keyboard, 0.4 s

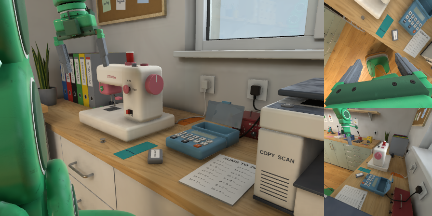R -204 40 656, 15 99 6, 99 -14 -2, 94. Camera 335, 0 24 97, 100 2 0

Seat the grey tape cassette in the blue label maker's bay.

> d52 f24 w17 i3 e13 l7
